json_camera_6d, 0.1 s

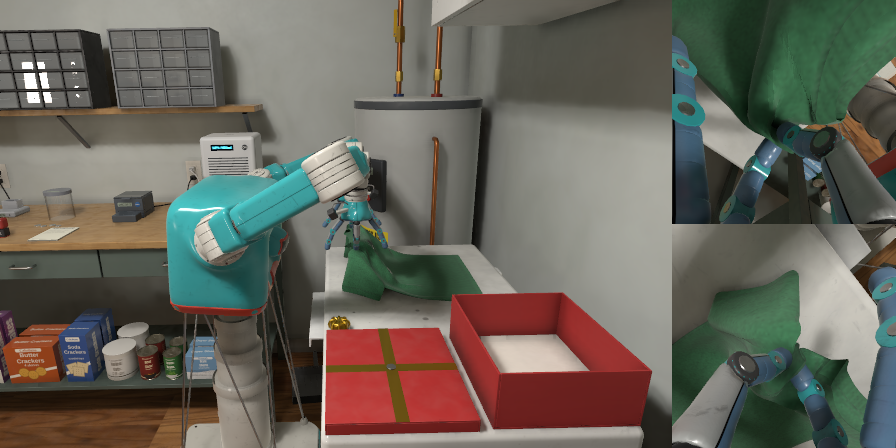R 53 57 1180, 2 95 30, -2 -30 95, 0, tips 0 -2 122, 75 0 122, 0 12 124, -76 0 122. L 49 1 1358, 2 96 29, 2 29 -96, 1, tips 0 3 123, 82 0 119, 0 -12 123, -82 0 119. Base. Camera 529, -2 -96 -29
{"right": {"position": [0.053, 0.057, 1.180], "rotation": [-1.000, 0.020, -0.010, -0.015, -0.298, 0.954], "gripper": 0.000, "thumb": [0.000, -0.002, 0.122], "index": [0.075, 0.000, 0.122], "middle": [0.000, 0.012, 0.124], "ring": [-0.076, 0.000, 0.122]}, "left": {"position": [0.049, 0.001, 1.358], "rotation": [1.000, -0.028, 0.009, 0.017, 0.285, -0.958], "gripper": 0.001, "thumb": [0.000, 0.003, 0.123], "index": [0.082, 0.000, 0.119], "middle": [0.000, -0.012, 0.123], "ring": [-0.082, 0.000, 0.119]}, "base": [0.000, 0.000, 0.000]}

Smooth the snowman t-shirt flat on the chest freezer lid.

{"right": {"position": [0.053, 0.046, 1.176], "rotation": [-0.999, 0.036, -0.005, -0.016, -0.297, 0.955], "gripper": 0.000, "thumb": [0.000, 0.032, 0.087], "index": [0.075, 0.000, 0.122], "middle": [0.000, -0.034, 0.070], "ring": [-0.076, 0.000, 0.122]}, "left": {"position": [0.048, -0.009, 1.356], "rotation": [0.999, -0.044, 0.004, 0.016, 0.283, -0.959], "gripper": 0.000, "thumb": [0.000, -0.032, 0.087], "index": [0.084, 0.000, 0.117], "middle": [0.000, 0.032, 0.071], "ring": [-0.085, 0.000, 0.117]}, "base": [0.000, 0.000, 0.000]}
